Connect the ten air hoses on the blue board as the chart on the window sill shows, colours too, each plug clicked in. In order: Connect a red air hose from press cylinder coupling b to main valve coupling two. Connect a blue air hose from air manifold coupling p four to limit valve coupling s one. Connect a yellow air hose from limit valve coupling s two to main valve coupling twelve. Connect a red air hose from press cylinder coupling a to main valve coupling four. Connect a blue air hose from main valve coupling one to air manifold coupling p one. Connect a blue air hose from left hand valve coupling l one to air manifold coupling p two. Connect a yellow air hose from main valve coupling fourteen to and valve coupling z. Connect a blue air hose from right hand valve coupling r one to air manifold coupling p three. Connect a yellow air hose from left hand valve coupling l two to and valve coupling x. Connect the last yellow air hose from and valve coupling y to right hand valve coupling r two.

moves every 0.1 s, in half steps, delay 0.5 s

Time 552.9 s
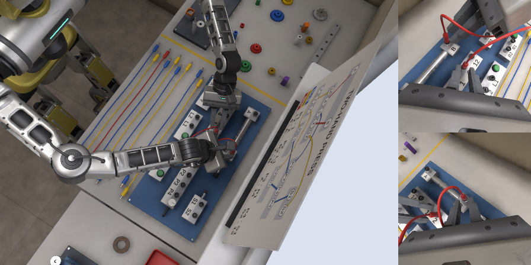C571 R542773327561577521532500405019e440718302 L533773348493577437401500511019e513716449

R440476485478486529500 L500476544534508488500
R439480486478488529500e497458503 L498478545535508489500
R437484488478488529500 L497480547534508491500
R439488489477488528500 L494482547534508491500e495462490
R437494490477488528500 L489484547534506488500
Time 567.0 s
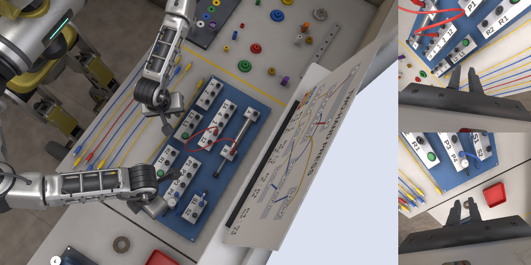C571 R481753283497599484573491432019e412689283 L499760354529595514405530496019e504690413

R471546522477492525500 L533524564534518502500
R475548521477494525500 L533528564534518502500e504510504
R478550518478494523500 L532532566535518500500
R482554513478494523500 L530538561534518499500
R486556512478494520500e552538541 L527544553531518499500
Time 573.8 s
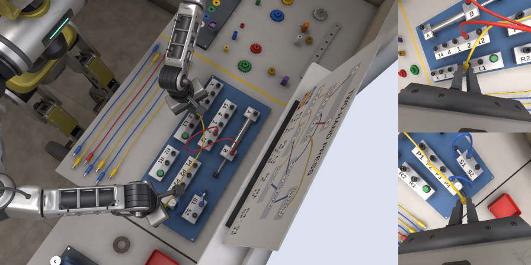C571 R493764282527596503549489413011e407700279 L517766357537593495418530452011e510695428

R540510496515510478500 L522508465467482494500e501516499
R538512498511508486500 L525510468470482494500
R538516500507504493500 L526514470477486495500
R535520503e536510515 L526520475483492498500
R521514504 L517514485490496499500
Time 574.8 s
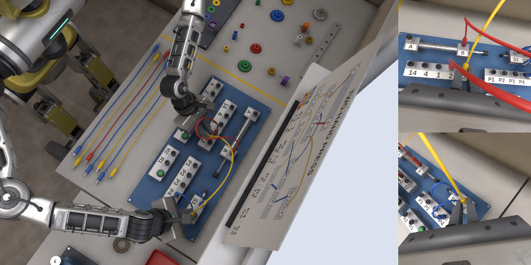C571 R515769280561577521532501405011e411714281 L527769338551577462440501420011e511705427

hold
R500506500 L497502500
R501514501 L494506500
R501520501 L494514500
R500522500 L497522500
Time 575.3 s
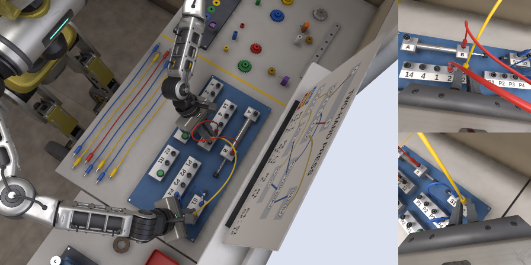C571 R516770280561577521532500405011e412714281 L528770337552577462441500419011e511706427

R500518500 L500530503504500501500
R499518499 L500546506506500505500
L499560510509500508500
R497518500 L496572513513500512500
R496528499499498507500 L491570516
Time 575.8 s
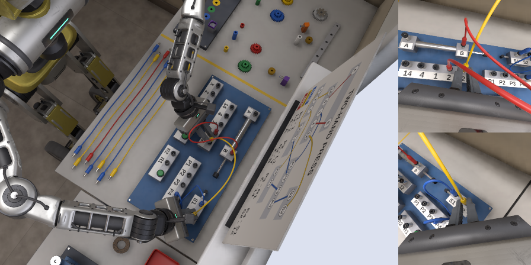C571 R516772280561576521532500405011e413715281 L527771337552576461441500419011e511707426

R494540497499498510500 L488556519
R491552497499500513500 L485528516507500507500e500498500
R490564499499500516500 L485506513504498504500
R487564499 L486498509504498504500
R489552500 L501484496
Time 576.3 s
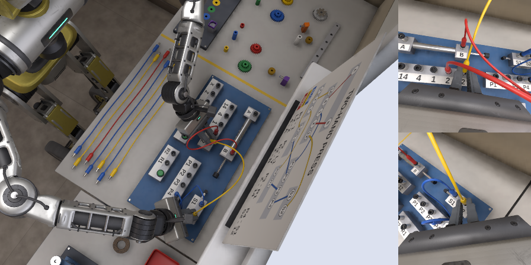C571 R516773280562575521532500405011e413716281 L529774336553575461441500420012e510709425

R492532500497500509500 L504492496500500500500
R494512500499500504500
R496500502500500503500
R497494500
R497492500
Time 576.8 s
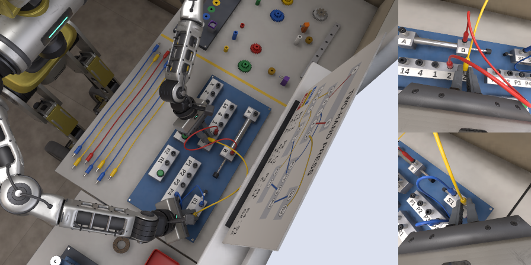C571 R516776280561576521532500405011e414718282 L526774338552577462441500419011e510709425

R497492500500498500500
hold
R496492499500500500500
hold
hold
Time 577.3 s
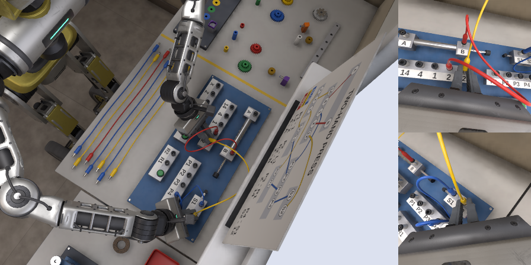C571 R516776280561576521532500405011e413718282 L527774337552577462441500419011e510708426

L501490499
L504480496
L503482497
hold
hold
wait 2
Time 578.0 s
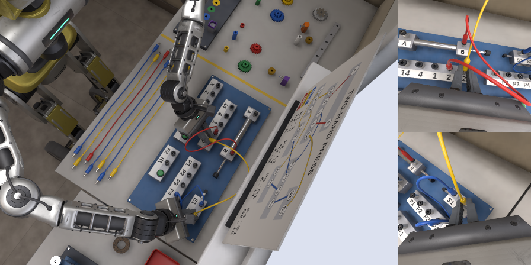C571 R516776280561577521532500405011e413718282 L527773337552577462441500419011e510708426

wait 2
L486490509
L472480521
L460472531e505478524
L450470535501504501500e503474523
L456474532509514503500e504476525
L464482526513524504500e502476524
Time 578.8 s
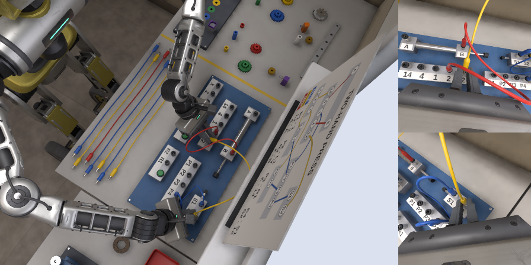C571 R516776280561577521532500405011e413718282 L527771337552577462441500419011e510707426

L469490521517530505500
L472492518519532507500
L472494518519532507500
L474496519517530505500
L474498519517530505500
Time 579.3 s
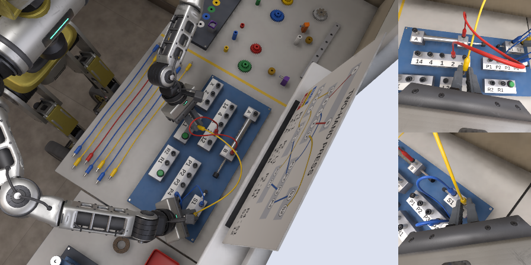C571 R516776280561577521532500405011e413718282 L517764345548579462436503424011e512702431

L472498518517532505500
L474500519520532505500
L474502519520530505500
L474504519517530505500e497488500
L472506518517532505500
